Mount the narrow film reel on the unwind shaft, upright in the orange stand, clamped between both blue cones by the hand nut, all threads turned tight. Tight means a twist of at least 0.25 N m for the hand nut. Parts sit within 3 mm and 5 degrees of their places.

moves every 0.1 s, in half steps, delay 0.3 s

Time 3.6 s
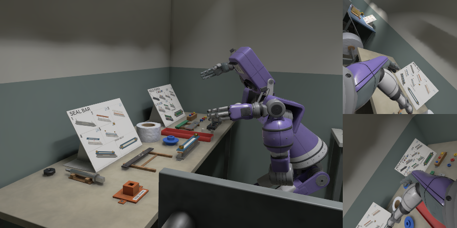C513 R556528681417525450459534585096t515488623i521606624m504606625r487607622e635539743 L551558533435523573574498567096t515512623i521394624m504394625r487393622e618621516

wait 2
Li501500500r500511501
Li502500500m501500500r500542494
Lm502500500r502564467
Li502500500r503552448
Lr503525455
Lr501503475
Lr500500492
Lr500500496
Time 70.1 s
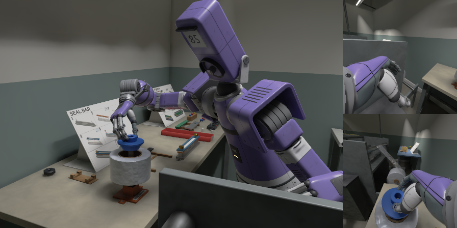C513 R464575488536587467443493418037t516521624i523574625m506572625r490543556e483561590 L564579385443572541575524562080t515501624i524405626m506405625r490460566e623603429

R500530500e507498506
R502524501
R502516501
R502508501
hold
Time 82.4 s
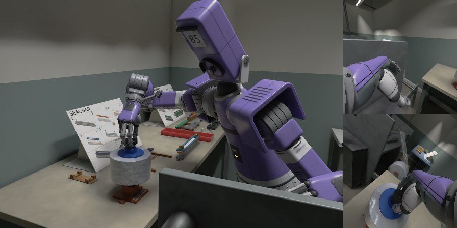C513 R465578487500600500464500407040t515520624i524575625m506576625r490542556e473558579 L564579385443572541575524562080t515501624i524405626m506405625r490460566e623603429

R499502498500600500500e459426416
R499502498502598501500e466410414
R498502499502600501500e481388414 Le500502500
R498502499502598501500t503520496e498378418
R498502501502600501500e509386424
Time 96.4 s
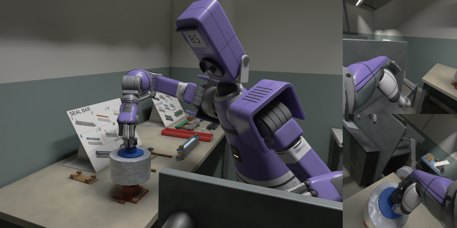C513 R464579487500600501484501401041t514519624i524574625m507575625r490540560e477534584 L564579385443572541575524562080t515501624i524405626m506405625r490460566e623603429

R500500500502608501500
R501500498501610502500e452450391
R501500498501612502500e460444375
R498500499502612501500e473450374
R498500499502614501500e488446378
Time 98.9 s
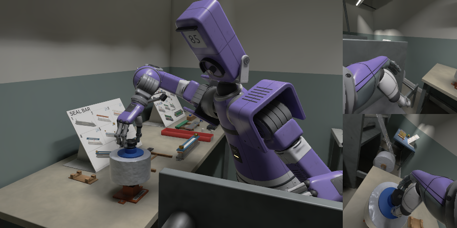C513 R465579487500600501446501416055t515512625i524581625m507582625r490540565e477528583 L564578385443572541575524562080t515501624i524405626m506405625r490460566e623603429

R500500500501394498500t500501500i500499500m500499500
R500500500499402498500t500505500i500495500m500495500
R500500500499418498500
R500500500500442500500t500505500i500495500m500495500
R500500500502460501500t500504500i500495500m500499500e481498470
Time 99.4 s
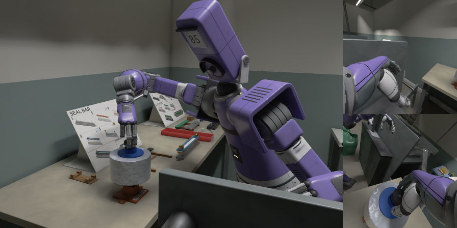C513 R464579487500600501530501405054t515512625i524581625m507582625r490540566e473536580 L564579385443572541575524562080t515501624i524405626m506405625r490460566e623603429

R500502500502486501500t500504500i499500500
R500502500500512500500t499500500
R499502502500536500500t500507499i500496500m500495499
R500502500500556500500t501514497i500491499m500491498r500500497
R500500500500574500500t503520496i499489498m499488497e532490548
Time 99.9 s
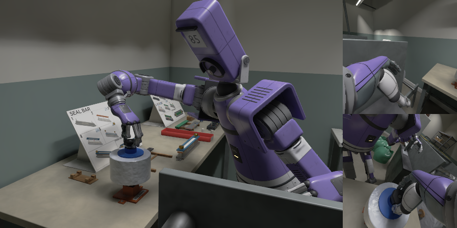C513 R464579487500600500571500430044t515517625i524576626m507577626r490540566e467537570 L564579385443572541575524562080t515501624i524405626m506405625r490460566e623603429

R499500502500590500500r500500497
R500500500500598500500t503520496i499489498m499488497r500500497
R500500500499598502500m500489497
R500500500498596501500r500500497e517478515
R502500501498594501500r500501497
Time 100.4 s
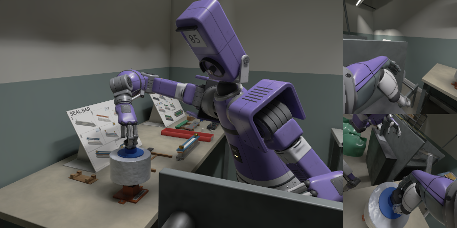C513 R464579487500600501523501403041t514519624i524575625m506576625r490540563e474536581 L564579385443572541575524562080t515501624i524405626m506405625r490460566e623603429

R502498501500594500500e481484470
R500498500500598500500
R499500498499606502500i498489498r500501498
R501498498499612502500
R501498498501614502500e456446375
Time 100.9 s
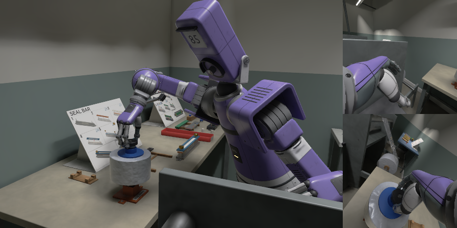C513 R464579487501600500439501421040t514519624i525574625m506575625r490541558e475531582 L564578385443572541575524562080t515501624i524405626m506405625r490460566e623603429

R498498499502612501500e473442374
R498498499502614501500t504521496r500501499e492432379
R500498500502614501500e506434390
R500498500504610501500t504519496i498490498m500491498e516440405
R498498499504596501500t502509498i499495499m500496499e521450427
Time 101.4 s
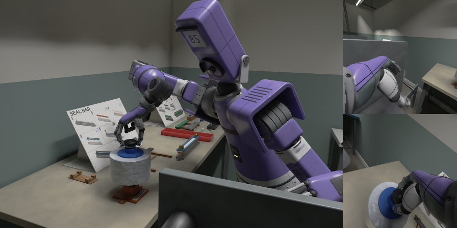C513 R464579487501600499400501500040t514519624i524574625m506575625r490542556e465520555 L564579385443572541575524562080t515501624i524405626m506405625r490460566e623603429

R498498499502572501500t499500500i501500500m500501500r500499501
R500498500502544501500t500499500i500501500
R500498500t500499500i500502500m500502500
R500498500500504500500t501499500i500503500m500502500
Rt501498500i500504500m500504500
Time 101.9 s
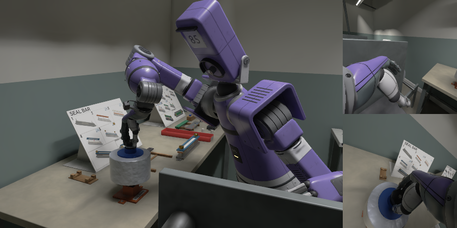C513 R464579487500600500447500585042t514517624i524574625m506575625r490543556e467508534 L564579385443572541575524562080t515501624i524405626m506405625r490460566e623604429

Rt502495500i500506500m500505500r500499504
Rr500499505
Rt501498500r500499505
R500500500500492500500r500499505
R500500500500470500500r500499505
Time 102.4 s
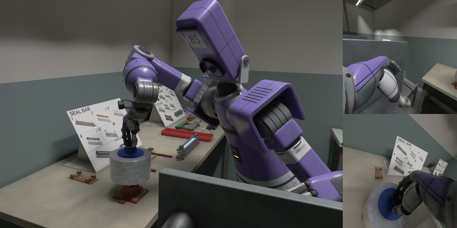C513 R464579487500600500454500589049t513515624i524578625m506579625r490542557e467508533 L564579385443572541575524562080t515501624i524405626m506405625r490460566e623603429

R500500500500444500500
R500500500501416498500e503496549
R500500500501398498500
R502500501500388500500
R502500501500390500500e500548612
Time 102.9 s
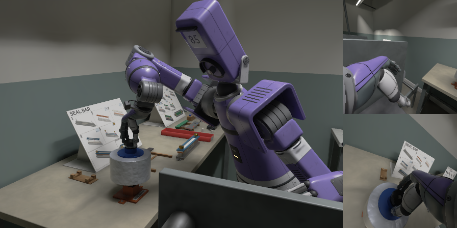C513 R464579487500600500435500576055t515512624i524582625m506582625r490540565e467508536 L564579385443572541575524562080t515501624i524405626m506405625r490460566e623603429

R500500500498388499500
R499502502498390499500
R501500502500390500500e539554621
R502500501500392500500
R498500499498402499500
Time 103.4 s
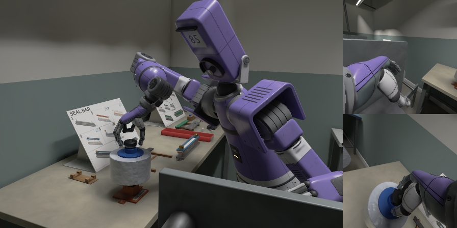C513 R464579487501600501401501487055t515512624i524582625m506582625r490540566e469516561 L564579385443572541575524562080t515501624i524405626m506405625r490460566e623603429

R498500499497406497500
R498500499499412498500
R498500499499412498500
R498500499499410498500e481538486
R498500499501400498500e465550469
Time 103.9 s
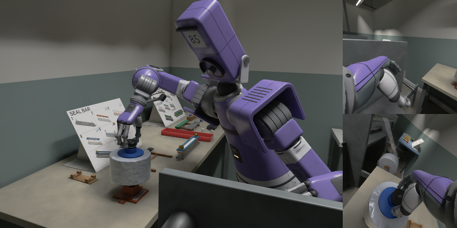C513 R465579487500600501454501411055t515512624i524582625m506582625r490540566e477528583 L564579385443572541575524562080t515501624i524405626m506405625r490460566e623603429

R498502499501396498500t500503500i500496500m500497500
R501500498499408498500t500505500i500495500m500495500
R501500498501428498500i500495500
R500500500500452500500t500505500i500495500m500495500e479498463
R500500500500472500500t500504500i500495500m501500500
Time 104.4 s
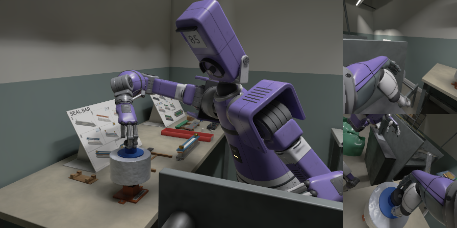C513 R464579487500600500539501408054t515512624i524581625m506581625r490540566e472538578 L564579385443572541575524562080t515501624i524405626m506405625r490460566e623604429

R499502502502498501500t500504500i500499500
R499504502502522501500i499497499m500498499
R499502502500548500500t501511498i499494499m500493498r500500498
R500500500500566500500t502518496i499489498m499489497r500500497
R500500500500584500500t503519496e535488551
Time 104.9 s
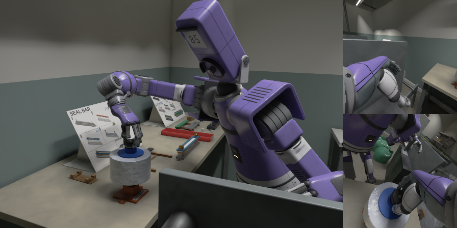C513 R464579487500600500570500429044t515517625i524576626m507577625r490540566e467538571 L564579385443572541575524562080t515501624i524405626m506405625r490460566e623603429

R500500500499596502500t502519496i499488498m499488498r500500497
R500500500498600501500m500489498r500500497
R500500500498596501500
R500500500500594500500r500500497e505480504
R500500500500594500500
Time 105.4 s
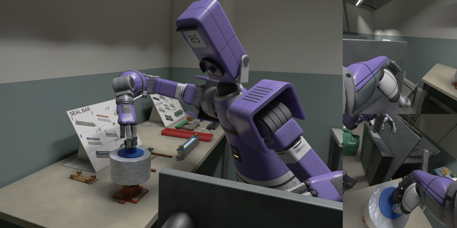C513 R464579487500600501522501403041t515519624i524575625m506576625r490540563e474536582 L564579385443572541575524562080t515501624i524405626m506405625r490460566e623603429

R500498500500596500500r500501497
R500498500500604500500
R500500500499610502500e454452406
R500498500499612502500t503520495r500501499
R500498500502614501500e461454373
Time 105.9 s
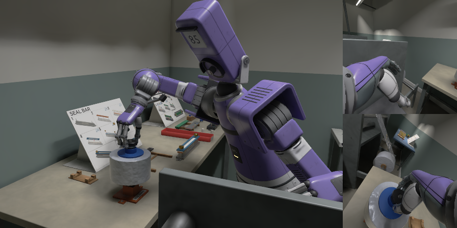C513 R464580487501600500432501427041t514519624i524575625m507575625r490540559e474532580 L564579385443572541575524562080t515501624i524405626m506405625r490460566e623604429

R500498500502610501500e481444376
R500498500502612501500i498490498r500501499e501428384
R500498500502612501500e516428399
R500498500502610501500t502515497i499493499m499493498e518446414
R500498500502586501500t500504500i500498500m500498500e512472443
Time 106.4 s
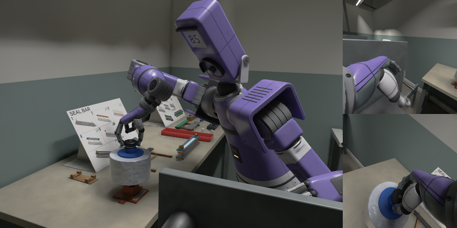C513 R464580487501600499402501521041t515519624i524574625m507575625r490542557e464519552 L564579385443572541575524562080t515501624i524405626m506405625r490460566e623603429

R500498500501552498500t500499500i501501500m500501500r500499501e513476468
R500498500501504498500m501501500e515472492
R500498500500456500500t501499500i500502500m500502500
R500500500500418500500t501498500i500503500m500503500
R499500502501398498500t500495500i500506500m500505500r500500502
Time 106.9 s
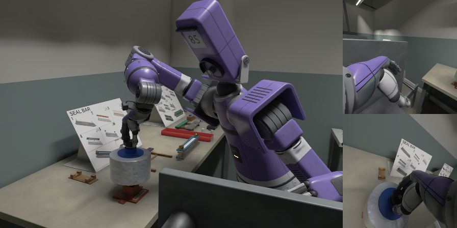C513 R464580487500600500448500586043t514517624i524575625m507576626r490543556e468507534 L564579385443572541575524562080t515501624i524405626m506405625r490460566e623603429

R502500501501388498500i500505500r500499505e496530595
R502500501500388500500t499497500r500499505e493560612
R502500501500390500500t500499500r500499506
R500500500500388500500t500501500i499500500m499500500r500499504
R500500500498390499500r500500503
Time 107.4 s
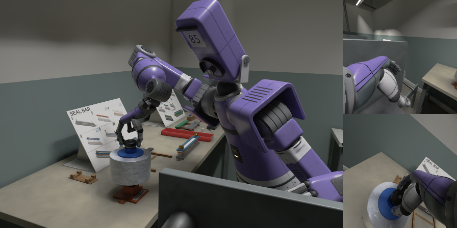C513 R464579487501600500408500539052t515513624i525580625m507580626r490542558e468508548 L564579385443572541575524562080t515501624i524405626m506405625r490460566e623603429

R499500502498392499500r500500502
R499500502498398499500
R500500500498406499500e528532549
R498500499499408498500
R498500499499410498500
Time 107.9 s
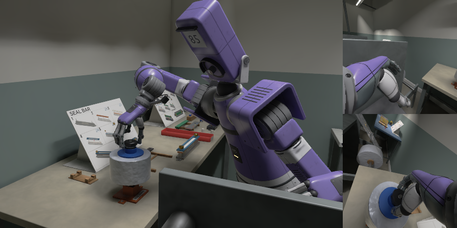C513 R464579487500600501424501435054t515512624i524581625m506581626r490540565e474525578 L564579385443572541575524562080t515501624i524405626m506405625r490460566e623603429

R498500499499410498500e484536491
R498500499499402498500
R498500499499396498500t500503500i500497500m500497500
R499498498498406499500t500505500i500495500m500495500
R501500498500428500500m500495500
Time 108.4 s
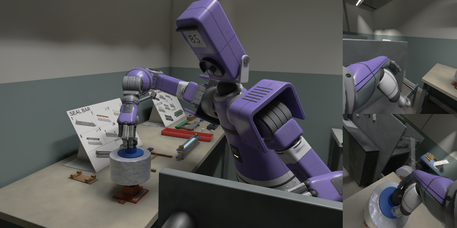C513 R464579487500600501500501400054t515512624i523581625m506581626r490540566e476533583 L564579385443572541575524562080t515501624i524405626m506405625r490460566e623603429

R502500501502450501500t500504500i500495500m500494500
R500500500502472501500t500504500i501500500
R500502500500498500500t500504500i500501500m500499500
R500502500500520500500i500498500m500498499
R499502502500544500500t500512498i499493499m500494498r500500497
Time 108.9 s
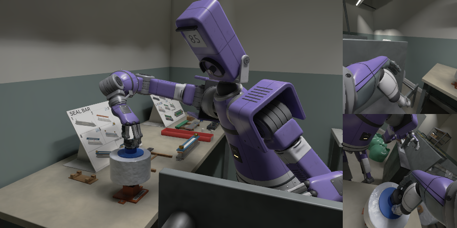C513 R464579487500600500568500427045t515517624i523577625m506576626r490540566e468537572 L564579385443572541575524562080t515501624i524405626m506405625r490460566e623603429

R500502500500564500500t501519496i499489499m500489497
R500502500500584500500t502519496r500500497e535490551
R500500500500594500500t502520496i499489498m500488497r500500497
R500500500498598499500
R500500500498596499500r500500497
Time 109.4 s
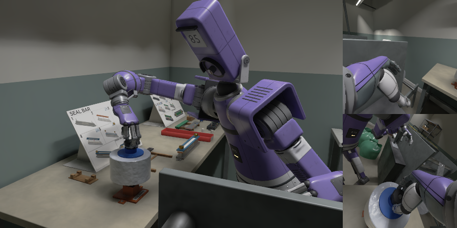C513 R464580487500600500547500412042t515519624i524576625m506575625r490540564e471537577 L564579385443572541575524562080t515501624i524405626m506405625r490460566e623603429

R499500502500596500500r500501497e509478507
R500500500500594500500
R500500500499594502500r500501497e475484462
R500500500499602502500
R498500499500610500500
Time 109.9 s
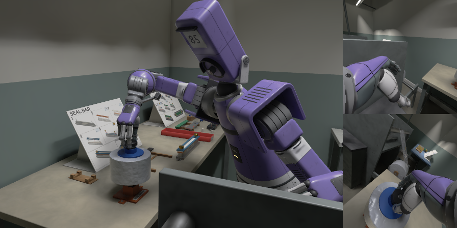C513 R464580487501600500463501407041t515519624i524575625m506574625r490541560e477533584 L564578385443572541575524562080t515501624i524405626m506405625r490460566e623603429

R498500499500612500500t503520495r500501499e454450381
R498500499502614501500e463442371
R500500500502614501500e478442371
R500498500504614501500e494440380
R499498502504614501500e509438393
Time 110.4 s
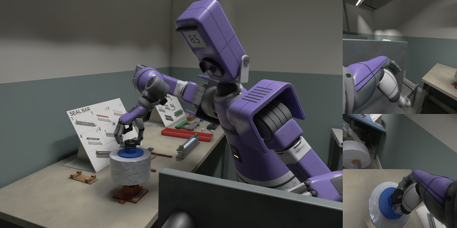C513 R464580487501600499403501476041t515519624i524575625m506574625r490542557e467525566 L564579385443572541575524562080t515501624i524405626m506405625r490460566e623603429

R500498500504612501500t502516497i499493499m500492498e522436408
R500498500502590501500t501506500i500498500m500497500e518458436
R500498500502564501500t500499500i500501500m500501500
R500498500501532498500i500501500m500501500
R500500500501512498500t501499500i500502500m500502500
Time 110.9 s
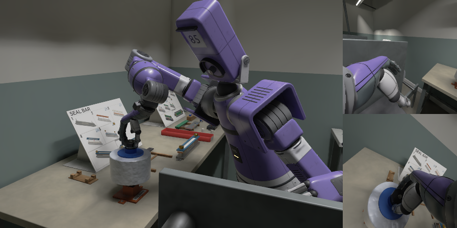C513 R464580487500600499430500571041t515518624i524574625m506574625r490542556e466510538 L564579385443572541575524562080t515501624i524405626m506405625r490460566e623603429

Rt501498500i500503500m500502500
Rt501495500i500506500m500506500r500499501
Rt500496500i499504500r500499505
hold
R500500500500498500500r500499506
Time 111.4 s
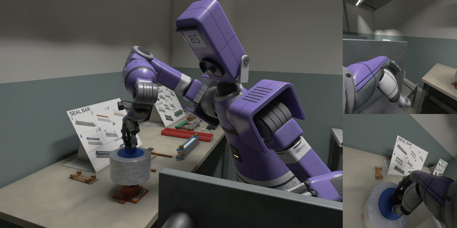C513 R464580487500600500454500589046t515516624i525577625m506576626r490542556e467508533 L564579385443572541575524562080t515501624i524405626m506405625r490460566e623603429

R500500500500480500500r500499505
R500500500500454500500r500499504
R500498500500428500500t500501500e504494538
R500498500500408500500r500500501
R502500501500400500500r500500501
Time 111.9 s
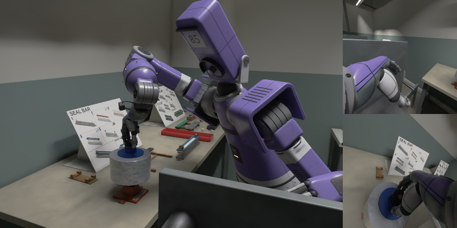C513 R464580487500600500449500586055t515512624i524581625m506581626r490541563e467508533 L564579385443572541575524562080t515501624i524405626m506405625r490460566e623603429

R502500501500396500500
R500500500500396500500e505546609
R500500500500398500500
R499502502499398498500
R501500502499398498500
